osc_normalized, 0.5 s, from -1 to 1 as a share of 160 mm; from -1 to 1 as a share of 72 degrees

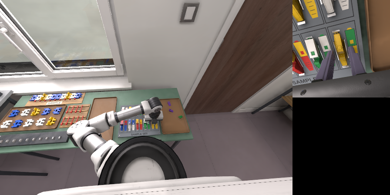R 546 -69 34, 0 0 -100, 0 -100 0, 28. Base. Camera 244 -5 720, 61 -4 -79, -6 -100 0

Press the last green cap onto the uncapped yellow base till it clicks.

[0.042, -0.231, 0.179, 0.001, 0.016, -0.148, 0.48, 0.000, 0.000, 0.000]
